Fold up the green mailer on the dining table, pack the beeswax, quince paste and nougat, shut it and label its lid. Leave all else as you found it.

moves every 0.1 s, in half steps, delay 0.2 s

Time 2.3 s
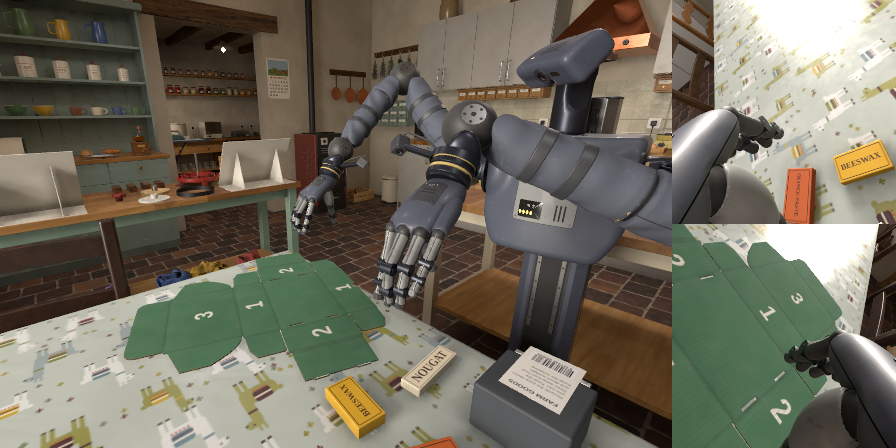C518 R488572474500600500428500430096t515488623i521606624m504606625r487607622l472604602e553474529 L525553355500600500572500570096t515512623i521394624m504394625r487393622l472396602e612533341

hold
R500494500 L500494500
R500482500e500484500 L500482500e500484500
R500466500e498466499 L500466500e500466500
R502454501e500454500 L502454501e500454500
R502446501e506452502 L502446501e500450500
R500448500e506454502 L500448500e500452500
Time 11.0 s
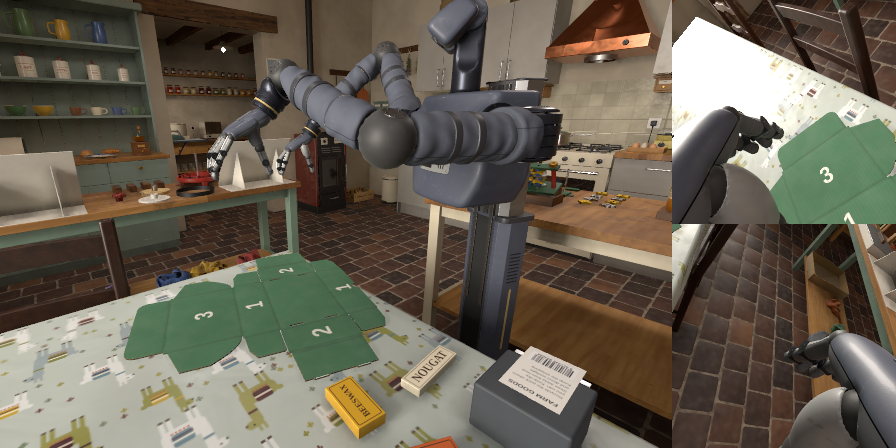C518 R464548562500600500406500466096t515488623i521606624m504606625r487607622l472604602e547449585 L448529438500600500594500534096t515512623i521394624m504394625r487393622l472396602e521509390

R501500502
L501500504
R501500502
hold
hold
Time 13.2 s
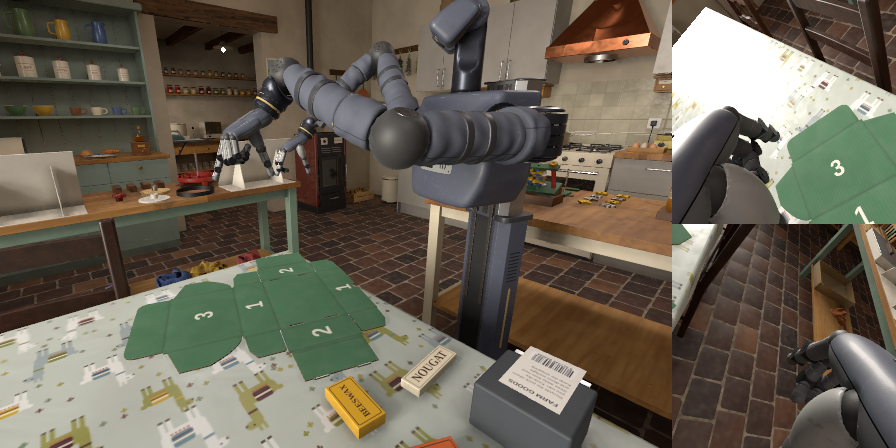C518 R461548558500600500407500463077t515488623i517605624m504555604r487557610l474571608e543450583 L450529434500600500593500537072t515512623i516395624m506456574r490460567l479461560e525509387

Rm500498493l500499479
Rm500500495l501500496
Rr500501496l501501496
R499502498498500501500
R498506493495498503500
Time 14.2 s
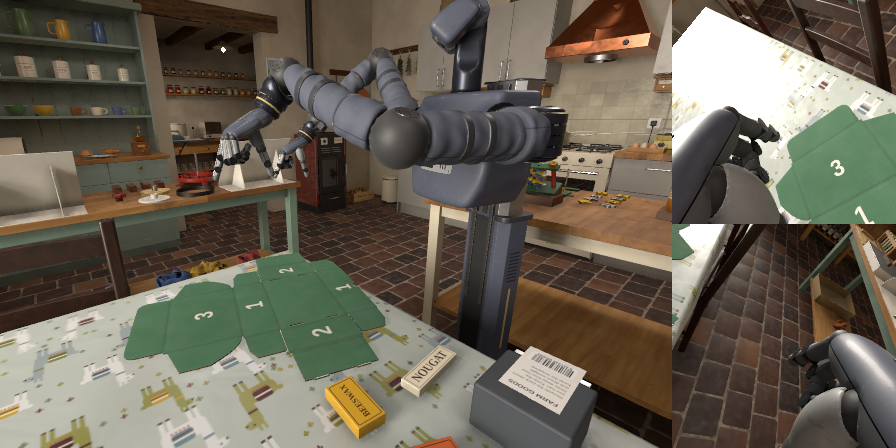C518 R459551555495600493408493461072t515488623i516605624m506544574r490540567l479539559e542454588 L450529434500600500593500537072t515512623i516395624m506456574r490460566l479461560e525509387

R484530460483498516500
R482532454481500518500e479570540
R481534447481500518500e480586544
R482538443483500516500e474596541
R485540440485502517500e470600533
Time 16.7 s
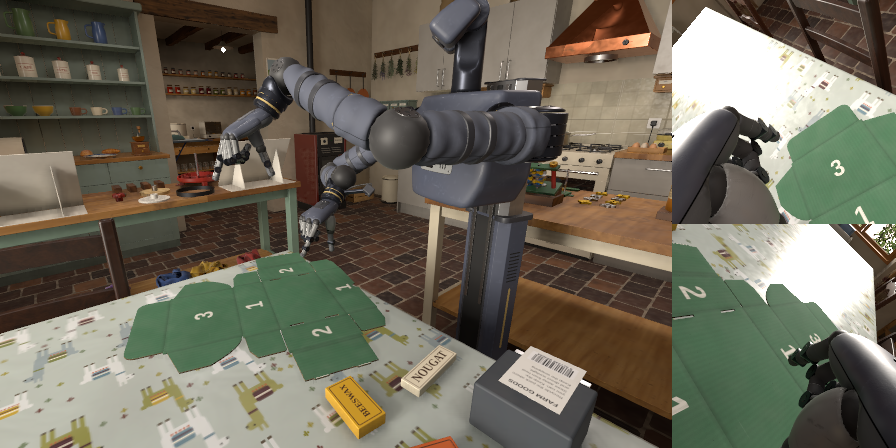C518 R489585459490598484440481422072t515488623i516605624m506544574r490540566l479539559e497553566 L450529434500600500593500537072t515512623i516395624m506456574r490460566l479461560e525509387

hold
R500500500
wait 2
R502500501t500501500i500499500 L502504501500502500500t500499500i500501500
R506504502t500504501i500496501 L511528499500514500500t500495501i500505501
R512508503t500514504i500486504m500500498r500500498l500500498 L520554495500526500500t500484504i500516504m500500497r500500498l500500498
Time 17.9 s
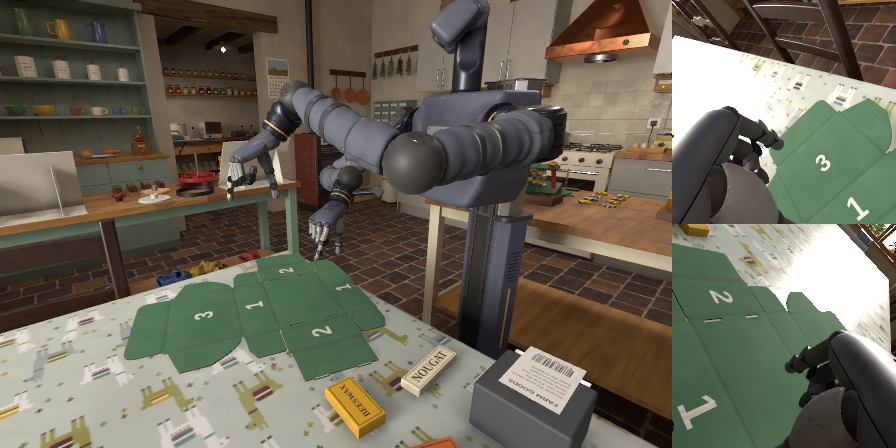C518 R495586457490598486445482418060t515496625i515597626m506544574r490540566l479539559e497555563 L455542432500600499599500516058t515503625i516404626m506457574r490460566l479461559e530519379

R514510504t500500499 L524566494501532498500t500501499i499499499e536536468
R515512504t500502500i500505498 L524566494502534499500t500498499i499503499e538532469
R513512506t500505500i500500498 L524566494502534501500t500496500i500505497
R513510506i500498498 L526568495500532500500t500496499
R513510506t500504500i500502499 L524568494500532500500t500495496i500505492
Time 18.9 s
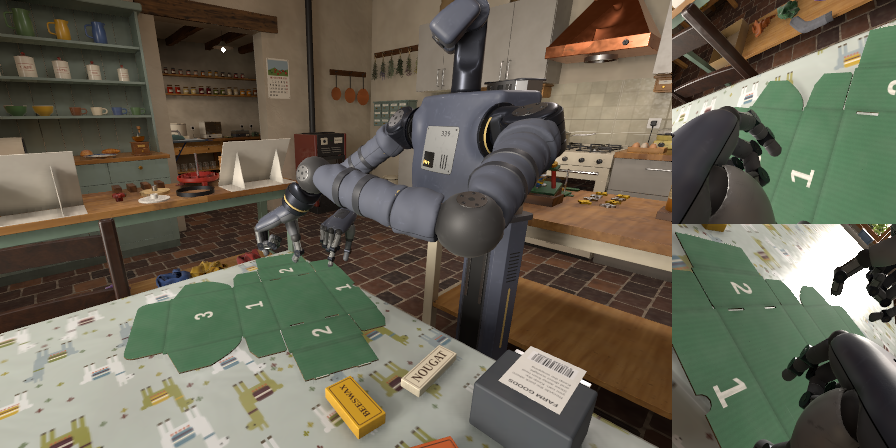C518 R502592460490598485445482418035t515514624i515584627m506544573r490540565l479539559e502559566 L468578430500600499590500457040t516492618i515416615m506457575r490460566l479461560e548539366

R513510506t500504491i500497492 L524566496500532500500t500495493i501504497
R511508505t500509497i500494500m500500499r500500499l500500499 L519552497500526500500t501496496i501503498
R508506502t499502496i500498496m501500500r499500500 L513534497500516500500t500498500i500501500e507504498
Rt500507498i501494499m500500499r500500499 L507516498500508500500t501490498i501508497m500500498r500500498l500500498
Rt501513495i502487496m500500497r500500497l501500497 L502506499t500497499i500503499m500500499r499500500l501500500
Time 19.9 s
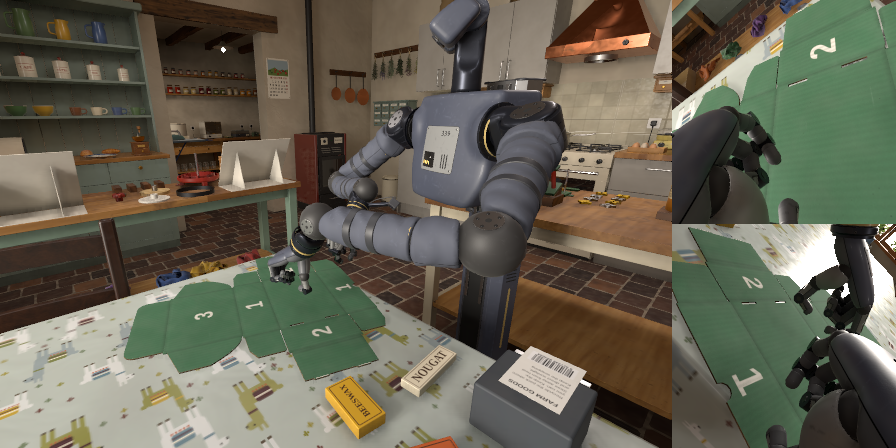C518 R506595462490598485445482418025t515519610i516575611m506544573r490540565l479539559e505561567 L475597428500600500572500431019t516477606i517430606m506457573r490460565l479461558e555545364

R500508500 L500518500
R500514500 L500534500
R500518500 L501540502
R498518499 L502540501
R498516499 L502534501
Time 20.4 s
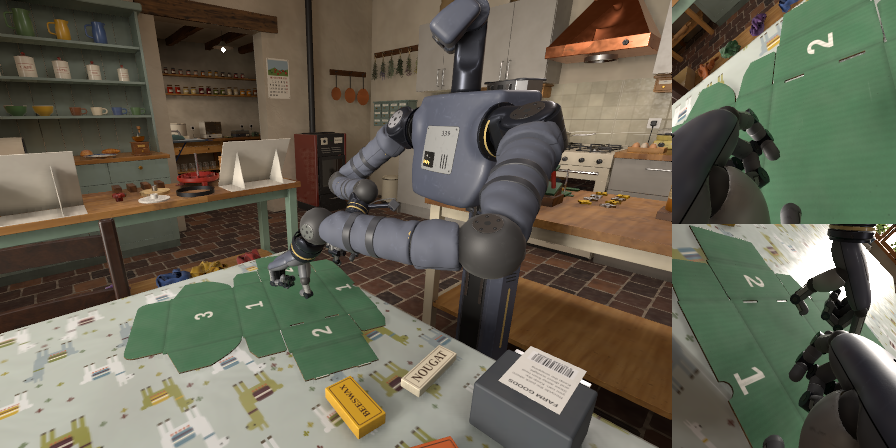C518 R506597461490598485445482418033t516514609i515580610m506544574r490540566l479539560e505561567 L475601428500600500572500431025t516481606i516424608m506457574r490460566l479461560e555546364

R498514499 L500528500
R498512499 L498522499
R500508500 L500518500
R500504500 L502518499
hold
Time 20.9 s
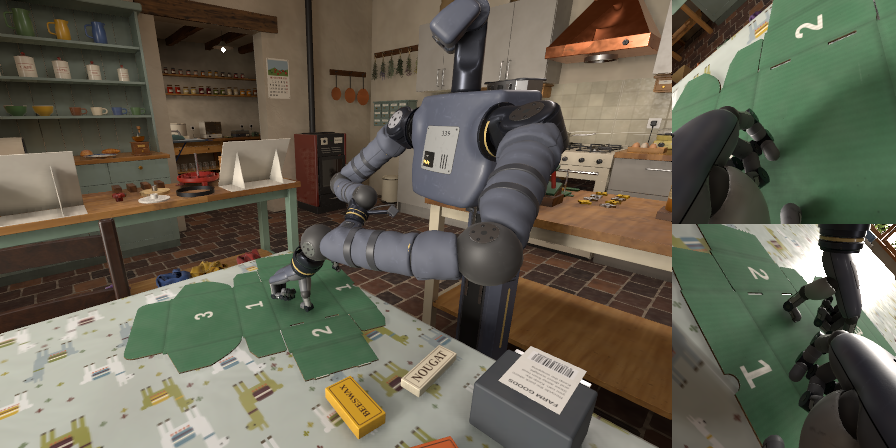C518 R505601461490598486445482418033t516514609i515580610m506544574r490540566l479539560e507562568 L475608429500600500572501431025t516481606i517425607m506457574r490460566l479461560e556550366

R496502499 Lt500501501i499499501
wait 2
Li499499502
R496500499
R494500498
Lt500501501
hold
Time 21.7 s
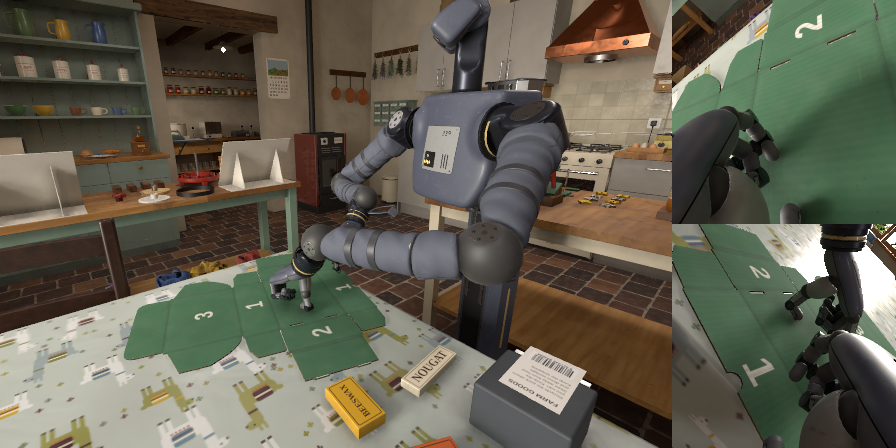C518 R505601461490598485445482418033t516514609i515580610m506544574r490540566l479539560e507562568 L475608429499600500572501431025t516481606i516425607m506457574r490460566l479461560e556550366

Li499498502
Lt500501501
R498508499 L502526499
R498518499 L502536499
R496526499 L502540499i499497502
R493528496501500498500e501504498
R491524495e499502498
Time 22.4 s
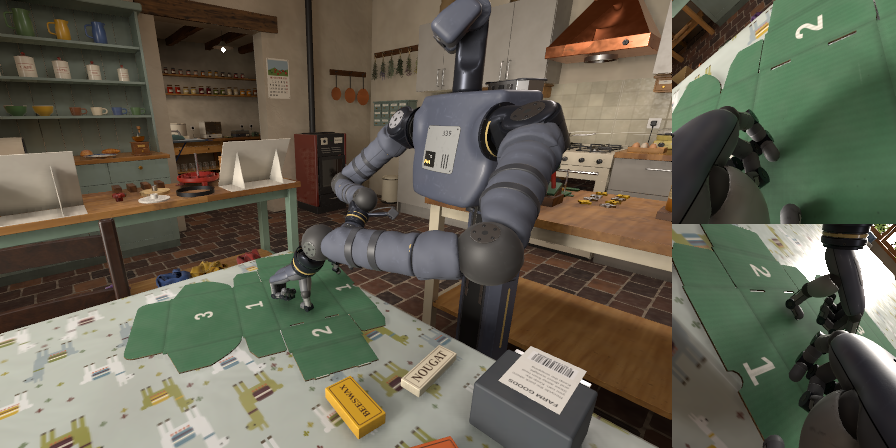C518 R505603461490598485445482418033t516514609i515580610m506544574r490540566l479539560e507563568 L475608429499600500572501431025t516481606i516426607m506457574r490460566l479461560e556550367

R487514494e497500497 Li499497503
R485506496
R485502496 Li499496503
R486498496
R490492497 Lt501502502
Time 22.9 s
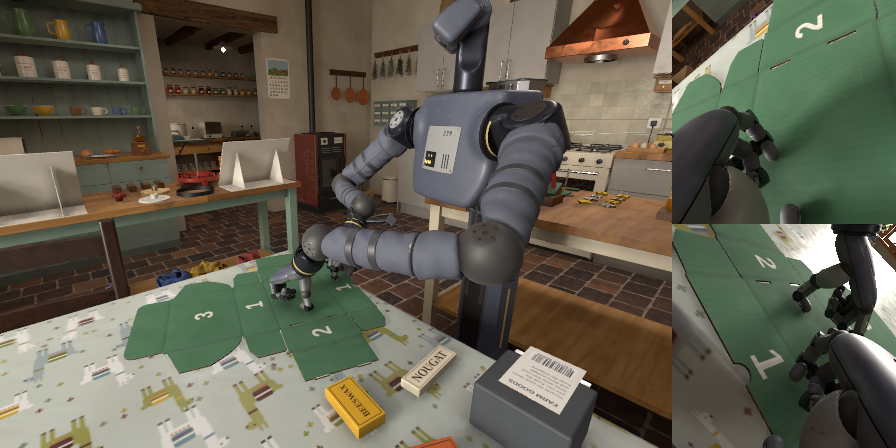C518 R504607461490598486445483418033t516514609i515580610m506544574r490540566l479539560e507563568 L475608429499600500572501431025t516481606i516426607m506457574r490460566l479461560e556550367

R498492499
R505496504t498501500
R507506504 Li499495503
R502514501
R494514498
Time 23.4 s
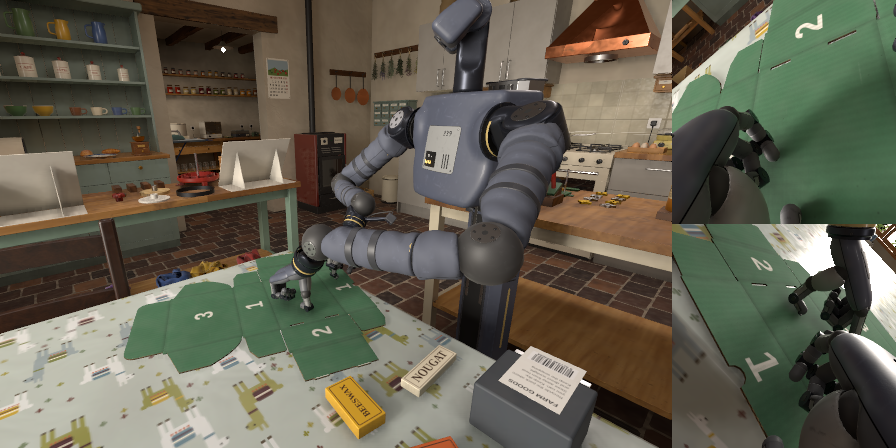C518 R504605461490598486445482418034t516513609i515580610m506544574r490540566l479539560e507563568 L474608429499600500572501431025t516481606i516426607m506457574r490460566l479461560e555550367

R489508495t501500500 Li498495504
R485504496 Li498494504
R485502494
R486498496
R490494497
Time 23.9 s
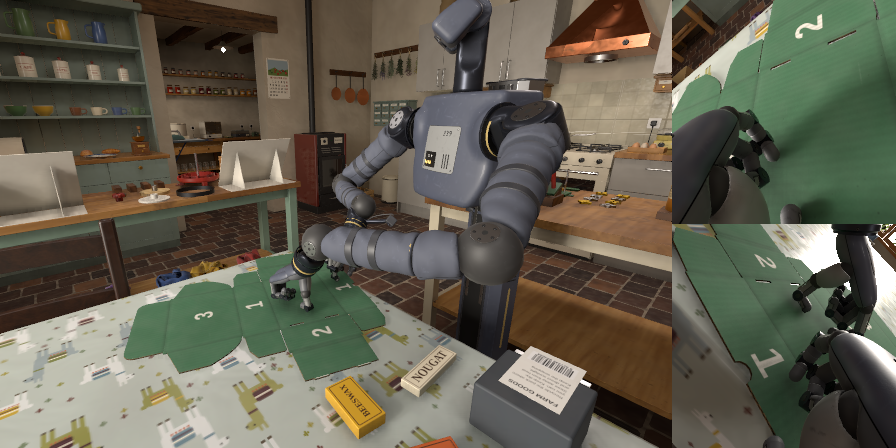C518 R504607461490598486445483418034t515513609i515580610m506544574r490540566l479539560e507563568 L474608429499600500572501431025t516482606i516426607m506457574r490460566l479461560e555550367

R492490498t499500500 Li498493504
R492488498
R490482497
R486476496t498501499
R483470495 Li498492503
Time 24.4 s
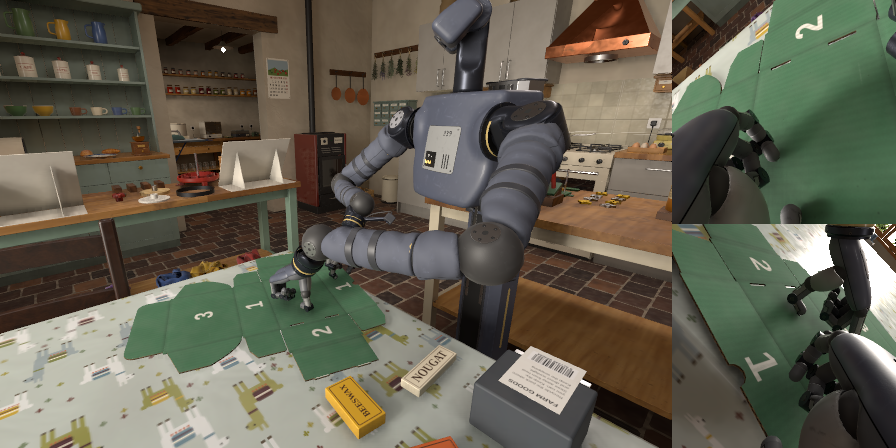C518 R503605460490598486445483418034t516513610i515580610m506544574r490540566l479539560e506563567 L474608429498600500572501431025t516482606i516426607m506457574r490460566l479461560e556550367

R479468492
R474464489
R467462485t498503498
R455468484500506500500e472482480 Li498492504
R443484480500516500500t498504498
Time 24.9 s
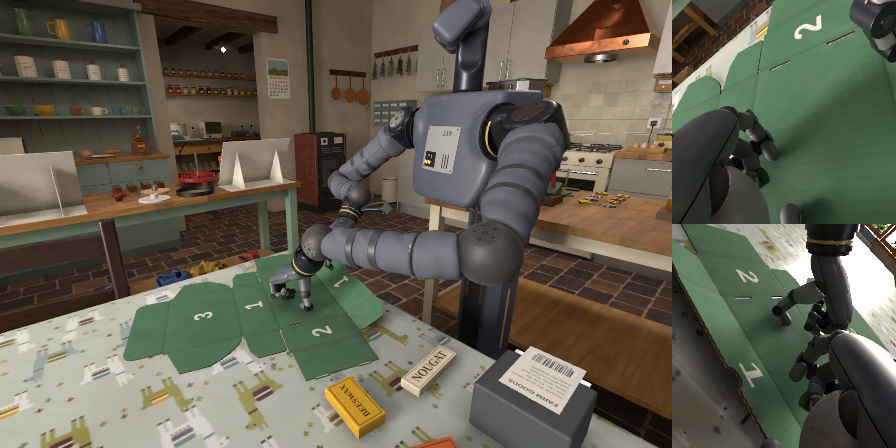C518 R500597459490598486445483418036t516511610i515580610m506544574r490540566l479539560e503560566 L474608429498600500572501431025t516481606i516425607m506457574r490460566l479461560e556550367

R432492477501516498500
R421498470t496506499 Lt500502503i498492504
R420512468
R427518472t496503500
R441518480 Li498492504
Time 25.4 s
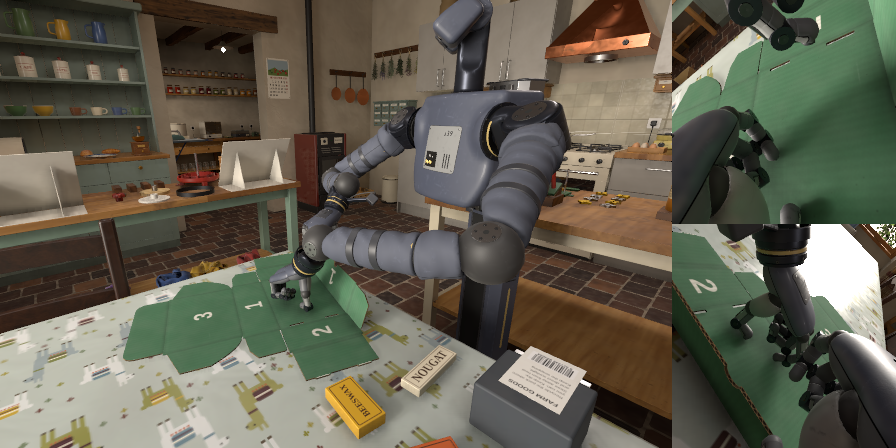C518 R487590455490599487438483423033t517514608i515580610m506544574r490540566l479539560e497557560 L474608429498600500573502431025t516481606i516425607m506457574r490460566l479461560e556550367

R452522485
R466518489t498502500
R481512493
R488506497t498501500 Lt501503503
hold
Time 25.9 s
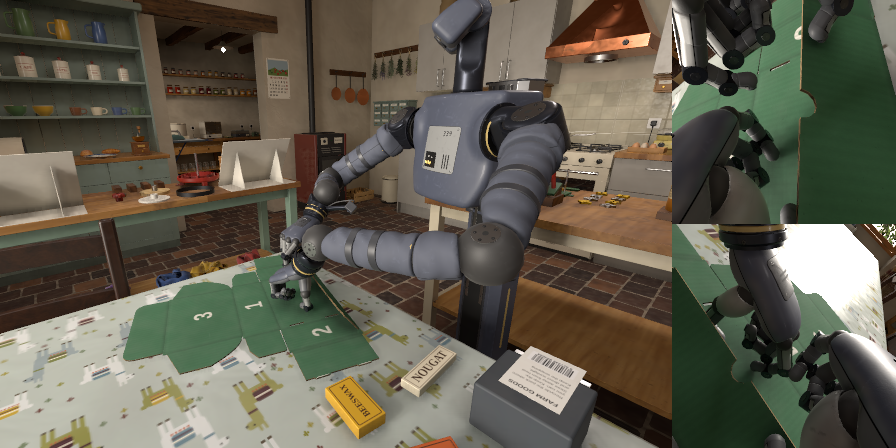C518 R475594450490599487438483423033t515514609i515580610m506544574r490540566l479539560e495557556 L474608429498600500572502431025t516481606i516425607m506457574r490460566l479461560e556550367

Li498491504
R501498504
R518490511500498500500t498501500e500490515
R536488520
R551494524t500500501
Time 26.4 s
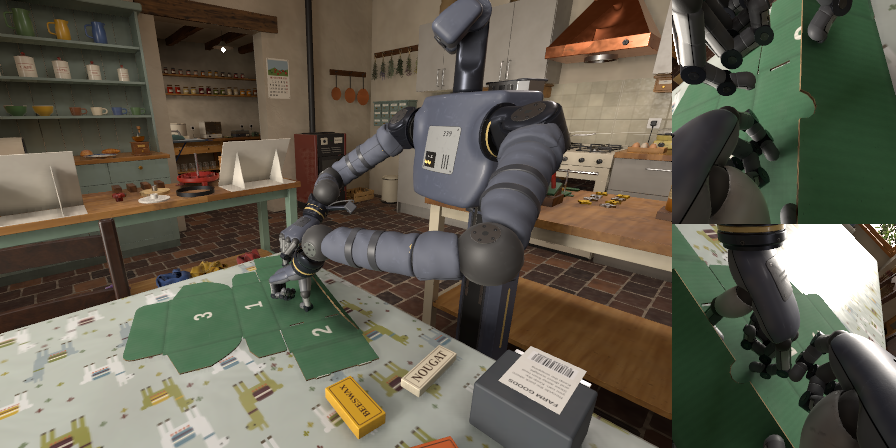C518 R476593451489598486438483423033t515514609i515580610m506544574r490540566l479539560e495557557 L474608429498600500572502431025t516481606i516425607m506457574r490460566l479461560e556550367

R555506525
R552518522
R527524536500500500500t501500500
R494524559497500503500t501499500 Lt500503503
R473524578495500505500
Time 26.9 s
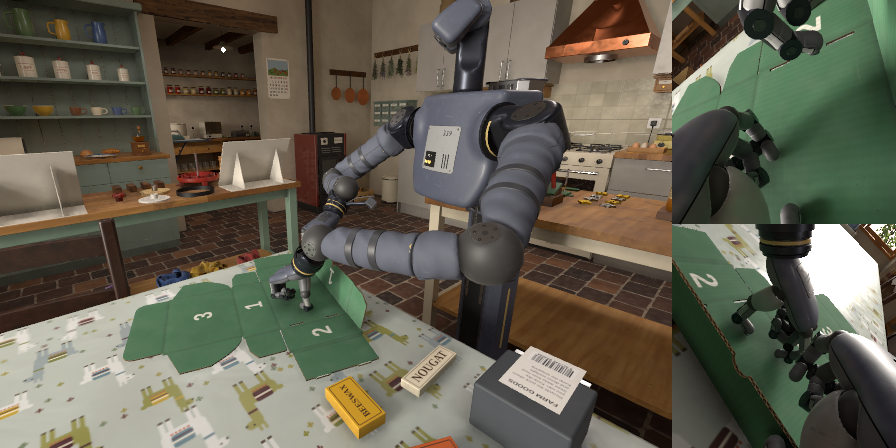C518 R489593456489598486439482423033t514514610i515580610m506544574r490540566l479539560e499558562 L474608429498600500572502431025t516481606i516425607m506457574r490460566l479461560e556550367

R467524582493500502500e533446592
R470524581493498502500e533438584
R468524578495498505500 Lt500504503
R458510555495500503500
R444488516
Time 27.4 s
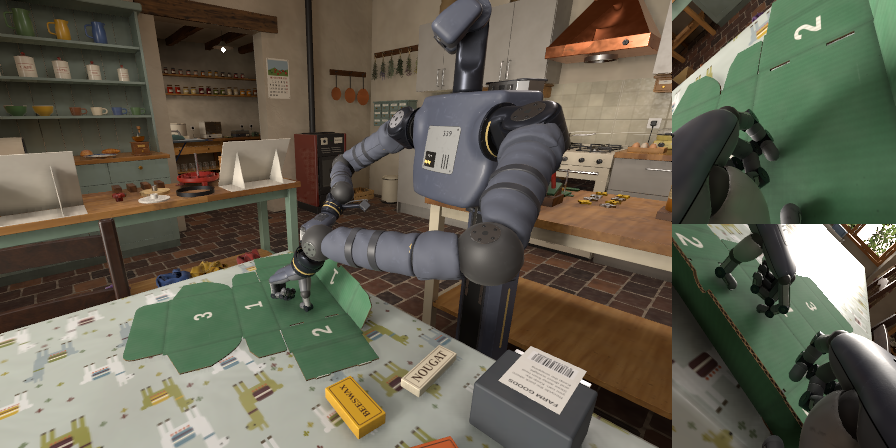C518 R484599478485597481440476424034t515513610i515580610m506544574r490540566l479539560e508547584 L474608429498600500572502431025t516481606i516425607m506457574r490460566l479461560e556550367

R431476479
R427480457
R436486445
R453490437
R477492432t499501499
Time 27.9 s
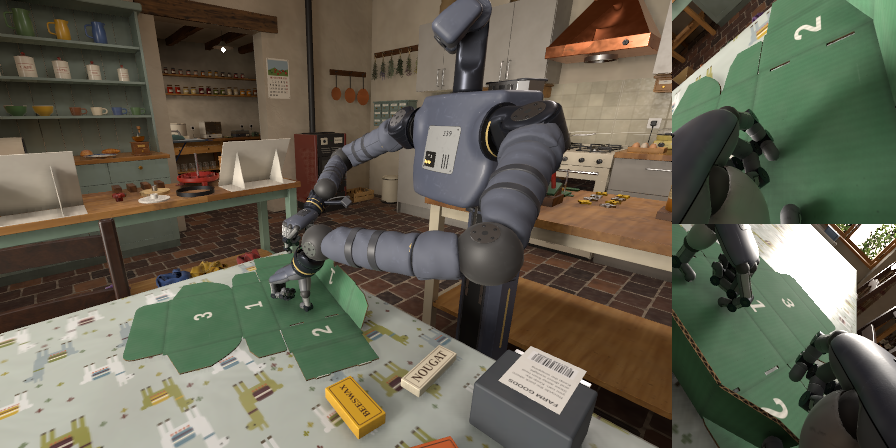C518 R470595477484596479440474424034t516513610i515580610m506544574r490540566l479539560e506542586 L474608429498600500572502431026t516482606i516425607m506457574r490460566l479461560e556550367

R499494429 Lt501503503
R517496430e476530442 Li498490504
R532502436
R543508449
R547512463
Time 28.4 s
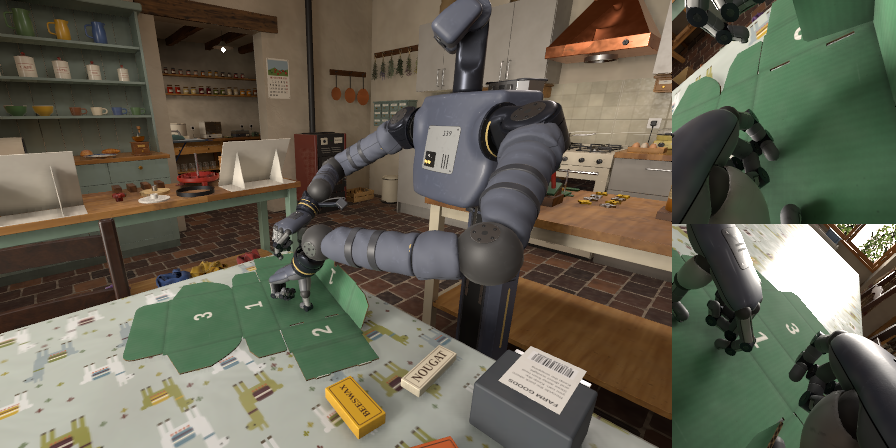C518 R469592460484596479440474424034t514513609i515580610m506544574r490540566l479539560e497549570 L474608429498600500572502431026t516482606i516425607m506457574r490460566l479461560e556550367

R546514477 Lt501504504
R541516486
R533516494t502500500
R525512499t502500501
R514508502
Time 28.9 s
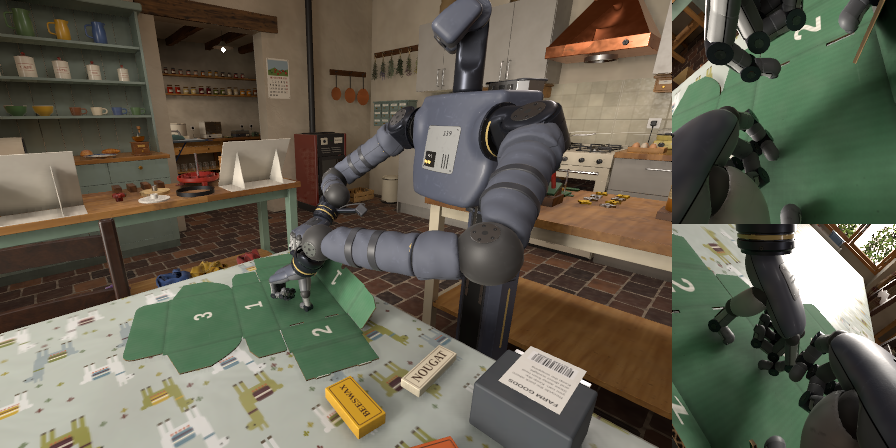C518 R481595453484596479440474424033t514514609i515580610m506544574r490540566l479539560e498557562 L474608429498600500572502431026t516481606i516425607m506457574r490460566l479461560e556550367

R504506501t501499501
hold
hold
hold
hold
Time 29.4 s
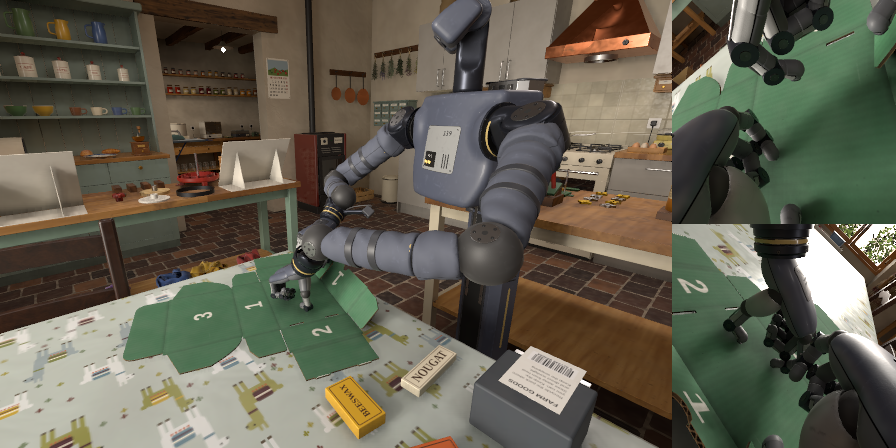C518 R485595453484596479440474424033t516514610i515580610m506544574r490540566l479539560e500560562 L474608429498600500572502431026t516481606i516425607m506457574r490460566l479461560e556550367

Rt500499499
R492506498
R492508498
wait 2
R494504498
R492504498
R473498499
R448490500
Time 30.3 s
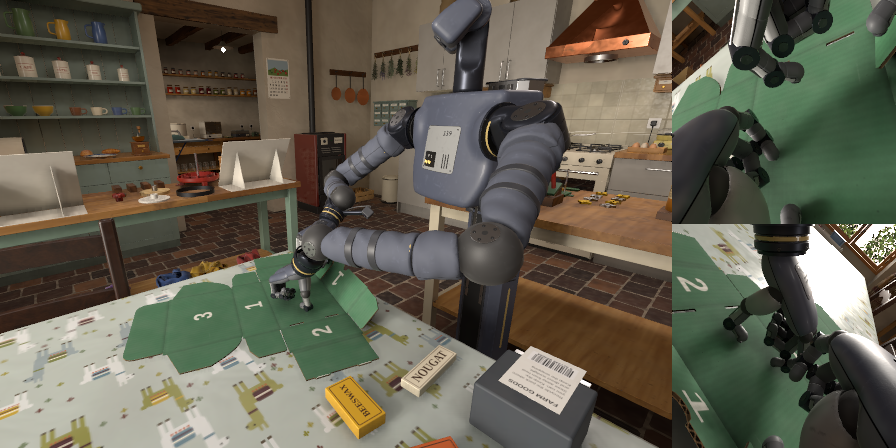C518 R484596453484597479440474424034t516513609i515580610m506544574r490540566l479539560e500560562 L474608429498600500572502431026t516481606i516425607m506457574r490460566l479461560e556550367

R434484513e479464515
R436484528e484458529
R447488544e497458543
R459492553
R474498557
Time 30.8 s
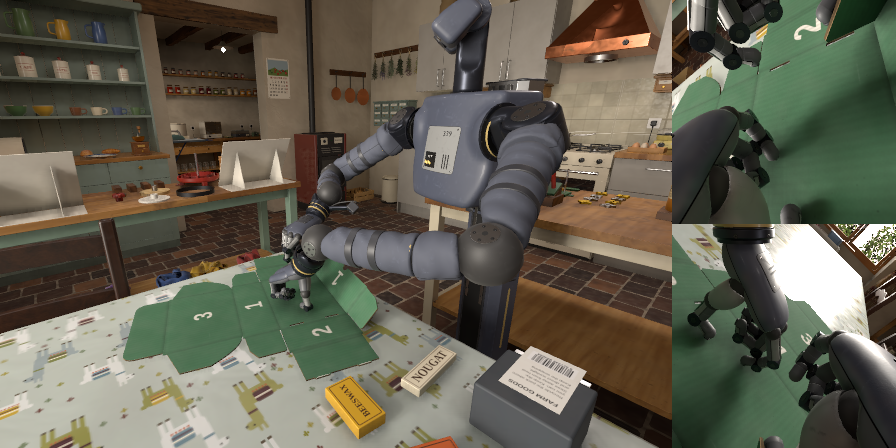C518 R473593456484597480440474424034t516513609i515580610m506544574r490540566l479539560e497553566 L474608429498600500572502431026t516481606i516425607m506457574r490460566l479461560e555550367

R485502554
R478494544504496501500
R461478531505490504500
R439486510508482508500
R421508493511476511500
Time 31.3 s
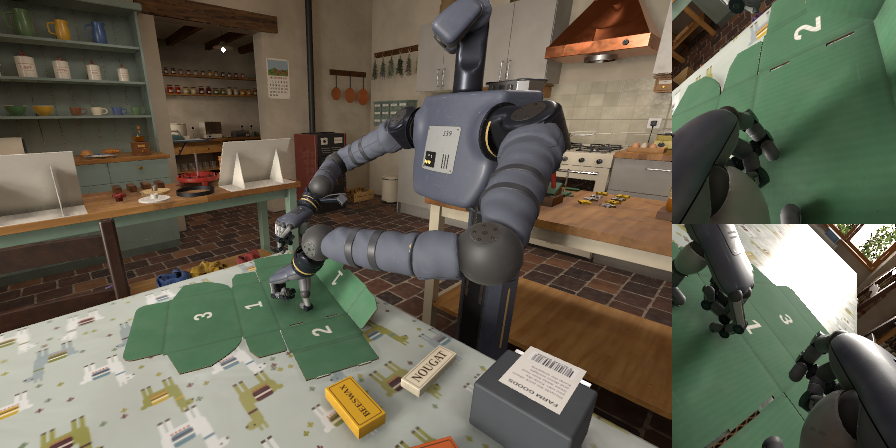C518 R467590470483597480441474423034t516513609i515580610m506544574r490540566l479539560e500544578 L474608429498600500572502431026t516481606i516425607m506457574r490460566l479461560e556550367

R411522484511474511500
R409524484511474513500
R411524484513474514500
R413526485513474514500 Lt502504504
R417534486511476511500
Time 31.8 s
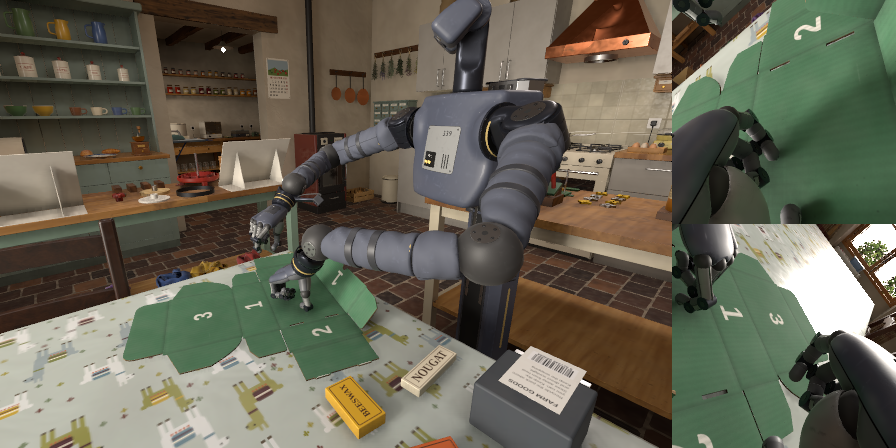C518 R448591470477596485461477411034t516513609i515580610m506544574r490540566l479539560e493537574 L474608429498600500572502431026t516481606i516425607m506457574r490460566l479461560e556550367

R423544485509478511500
R449548488506484508500e480502457
R479546494
R494532498
hold
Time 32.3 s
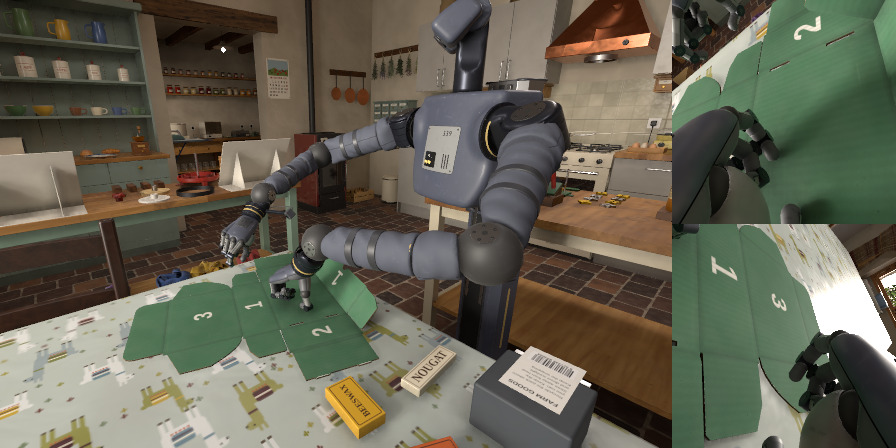C518 R429600467470595488482482403034t516513609i515580610m506544574r490540566l479539560e485534561 L474608429498600500572502431026t516482606i516425607m506457574r490460566l479461560e556550367

hold
hold
hold
R494506498 L505542497
R494510498
R497522497
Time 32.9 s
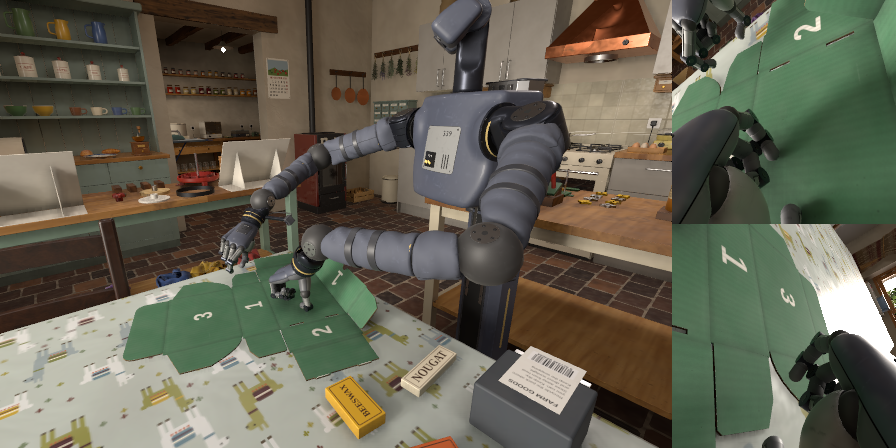C518 R429603467470595488483482403034t516513609i515580610m506544574r490540566l479539560e485536560 L474608429498600500572502431026t516481606i516425608m506457574r490460566l479461560e556550367

R497528495
R498522491
R497510489
R499506487
R499504489 Lt501505504
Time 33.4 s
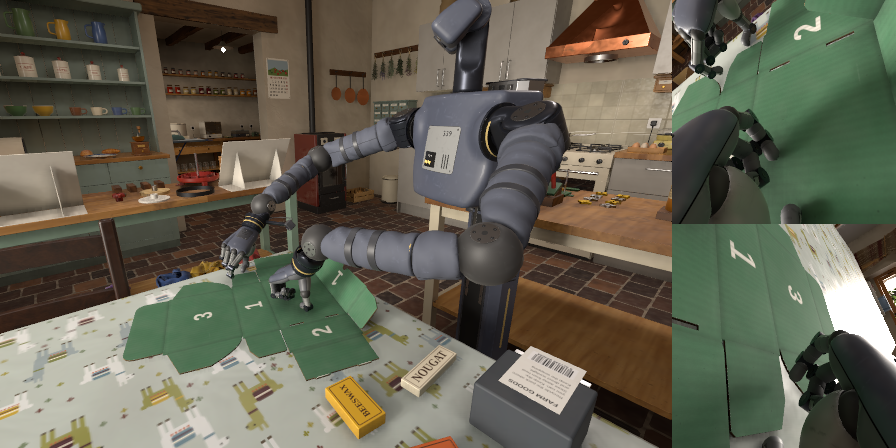C518 R429606466470595488483482403034t516513609i515580610m506544574r490540566l479539560e485537558 L474608429498600500572502431026t516481606i516425607m506457574r490460566l479461560e556550367

R498498493
R494494498t500501500
R492496508
R489504511
R490514508 Li498491504
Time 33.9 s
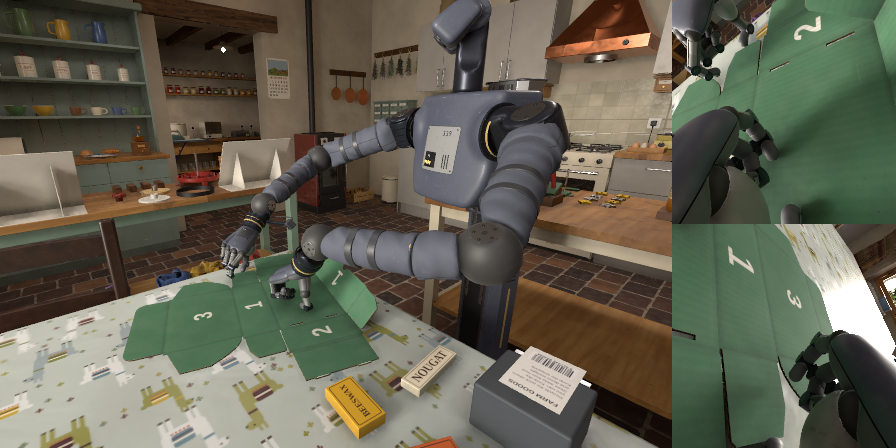C518 R430605465470595488483482403034t515513609i515580610m506544574r490540566l479539560e485537558 L474608429498600500572502431026t516482607i516424608m506457574r490460566l479461560e555550367

R494518500
R498512493
R499506489
R499506487
R498504491
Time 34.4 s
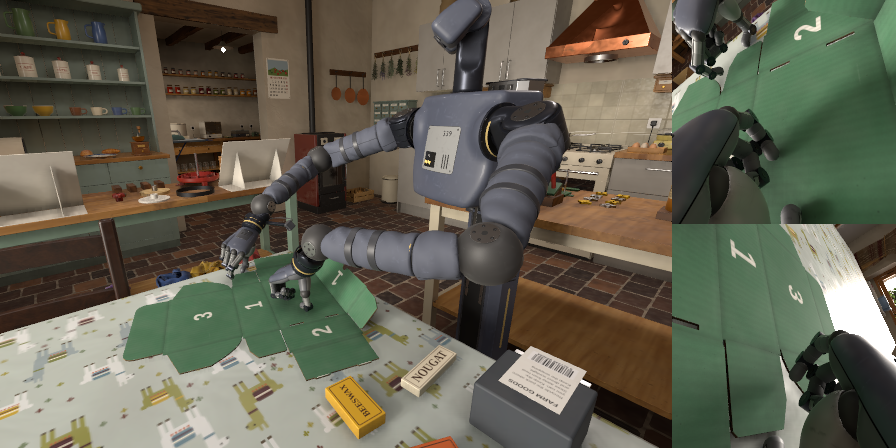C518 R429607466470595488483482403034t515513609i515580610m506544574r490540566l479539560e485538558 L474608429498600500572502431026t516482607i516424608m506457574r490460566l479461560e555550367

R497500495
R497494497
R497488495t501500500 Lt501504503
R498482493
R498474491 Lt502504503
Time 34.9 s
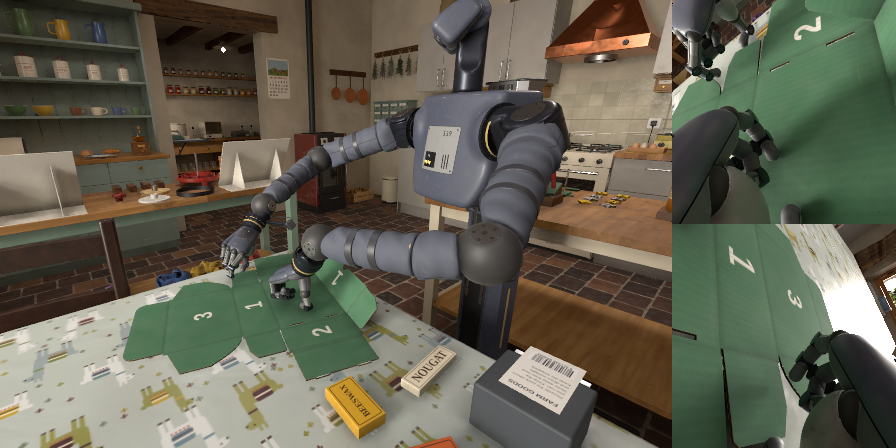C518 R430605465470595488483482403034t514513609i515580610m506544574r490540566l479539560e485538558 L474608429498600500572502431026t516482607i516425608m506457574r490460566l479461560e555550367

R500466484
R505458472t502501500
R511454459
R516460448e486484475
R518472441e486490467
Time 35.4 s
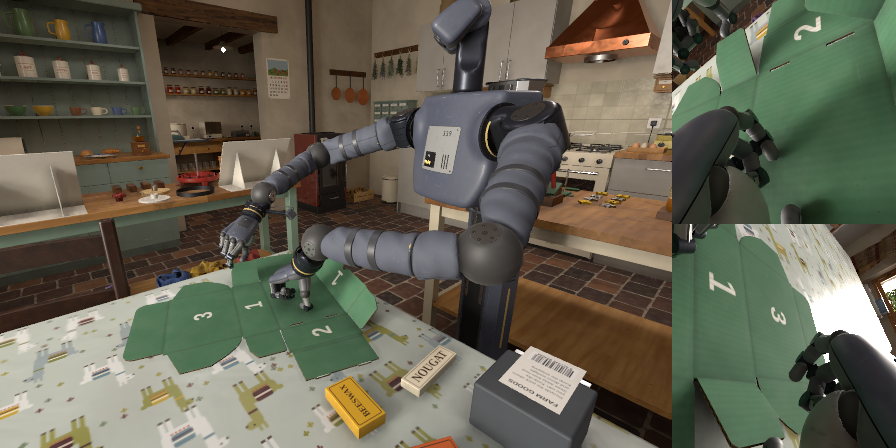C518 R431595461470595488483482403034t515513610i515580610m506544574r490540566l479539560e484534558 L474608429498600500572502431026t516482606i516425608m506457574r490460566l479461560e556550367

R522488435e488502459
R519504437t501501500
R519520439
R517534445 Lt501503503i498492504
R513544452
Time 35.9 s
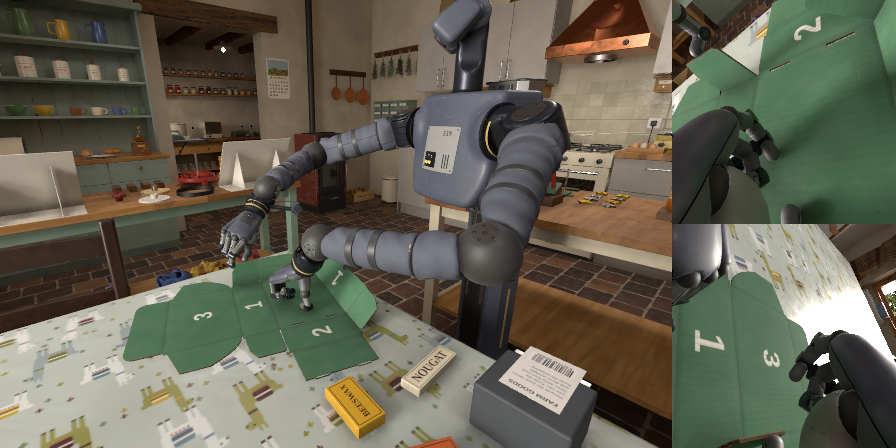C518 R438590445470595488483483403033t516514609i515580610m506544574r490540566l479539560e480533549 L474608429498600500572502431026t516482606i516424608m506457574r490460566l479461560e556550367

R510550463
R505548472
R503544480
R499536487t500499500
R498526493
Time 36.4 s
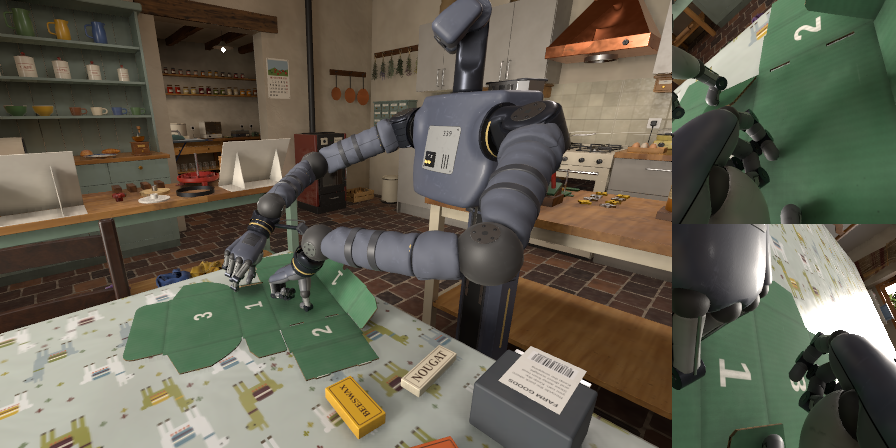C518 R442600435470595488483483403033t516514609i515580610m506544574r490540566l479539560e481541539 L474608429498600500572502431026t516482606i516425608m506457574r490460566l479461560e556550367

R495516496
hold
hold
R492486506
R488464515
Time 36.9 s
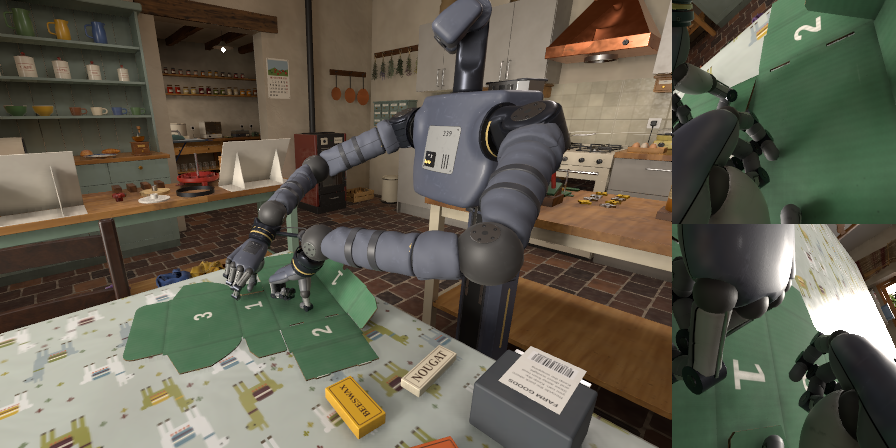C518 R442604434470595488482482403033t516514609i515580610m506544574r490540566l479539560e482543537 L474608429498600500572502431026t516482606i516424608m506457574r490460566l479461560e556550367

R481452526 Li499492504
R478456535e492464537
R475464547e494462544
R473472553 L505536497t500506504i498489504
R471486552 L505514497i498489503
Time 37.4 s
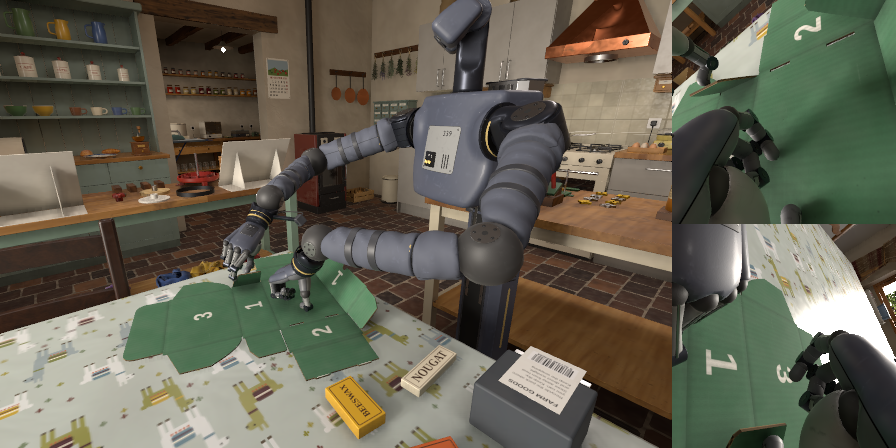C518 R439593441470595488483482403034t516513609i515580610m506544574r490540566l479539560e481538543 L474608429498600501572502431026t516482606i516424608m506457574r490460566l479461560e556550367

R474494549 L505482497t500507504i498488503
R479482540 L505444497
R495466528t500501500i500499500 L508412500500504500500t500497500i501507499m500500499l500500499e496458478
R535470508504496493500t500501499i500499499 L530426498500516500500t500484496i503521494m500500497r500500497l500500498
R574486493509492484500t500502499 L549458497500528500500t500496496i502508497m500499500r499500500l501500500
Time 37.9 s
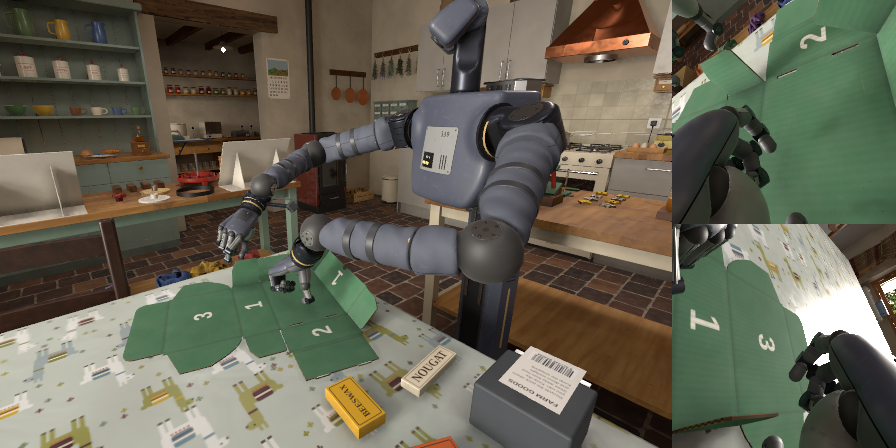C518 R433588453470595488482482403034t516513609i515580610m506544574r490540566l479539560e481532554 L475601429500600500572500431038t516488610i514413611m506457574r490460566l479461560e556548365

R594494482510490480500t500505499i501495499m500500499l500500499 L556484492500534500500t499498499i500503500
R596496481510490480500t500503498i500497498m500500501l501500500e496492493 L558494493500536500500t500506499i499494501m500500502r500500502l500500501
R596496483510490480500t500506499i501494499m500500499r500500499l500500499e494490490 L559498495501536498500
R595498484510492480500t500501499i500500499m500500501r500500501l500500501e493492481 L559496497501536498500t501502499i500499499
R593504484510492480500t500500499i500500499 L557496495500536500500
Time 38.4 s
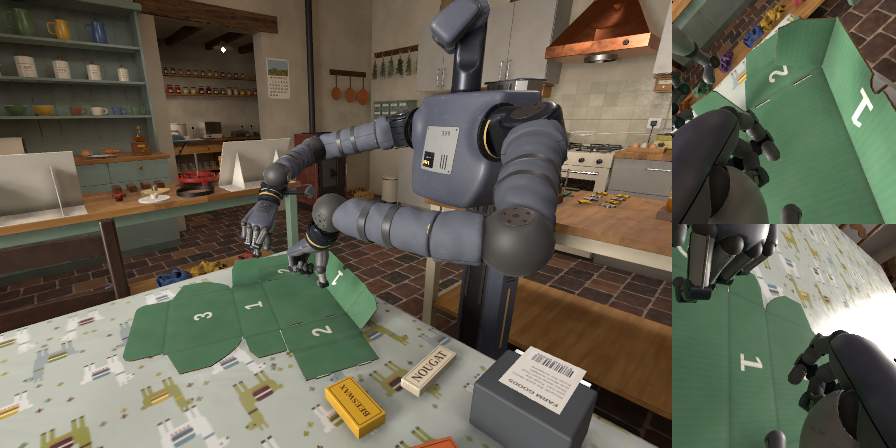C518 R455584451485599493488491401027t516517608i516576608m506544574r490540566l479539559e481529555 L488592427499600500551500414027t516482607i516424608m506456574r490460566l479461559e561542358

R585518484509492482500r500500501 L557498495500536500500
R559550487508494488500 L557498495501536498500t500499500
R531582494504496493500 L557498495501536498500
R511598499 L557498495501536498500i500501500
R501596502 L557498495501536498500
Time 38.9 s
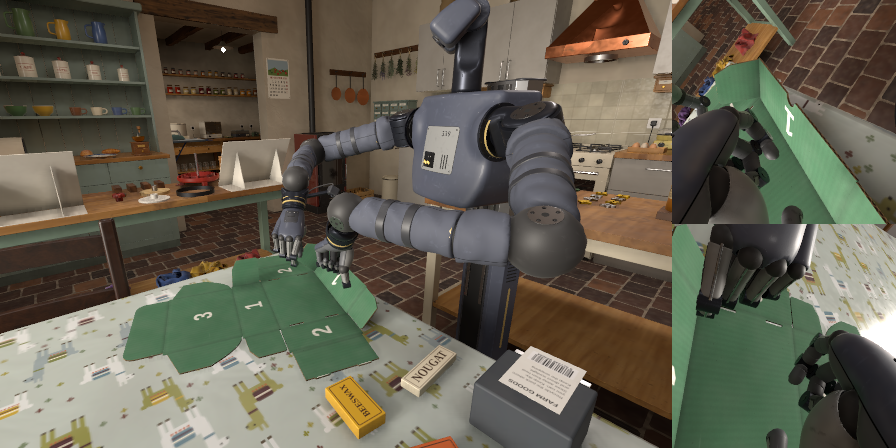C518 R476591447500600501494500400027t516518606i516575607m506544574r490540566l478539560e480530550 L504591426499600500520500402028t516483607i516424607m506457574r490460566l478461559e568540354

R499568502 L557496495500536500500
R500538500 L557496495498534499500
R500524500e501506496 L545498496498528499500
R500524500t501500500i500500501 L530498498501520498500
R499534502 L515500500501510498500
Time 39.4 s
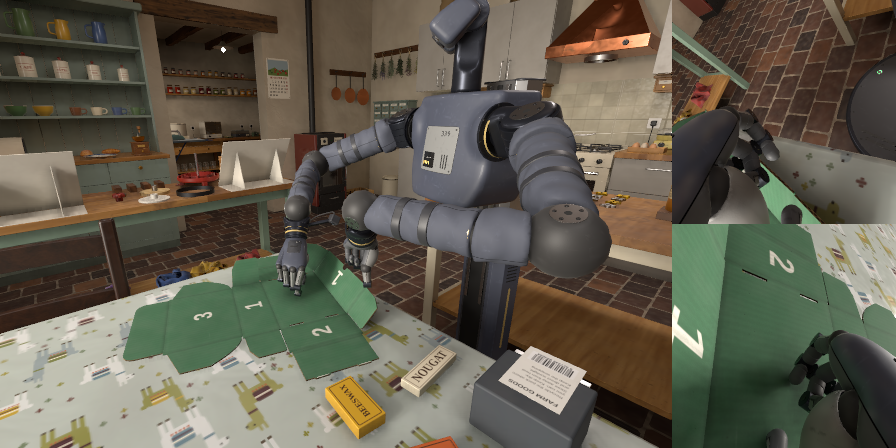C518 R476608447500600500494500400026t516518606i516575607m506544574r490540566l478539560e483540548 L519590424499600500487500401027t516482607i516424607m506457574r490460566l478461559e573539352

R499540502
R501542502
R502542501t501500501i499501502 L493504496
hold
hold
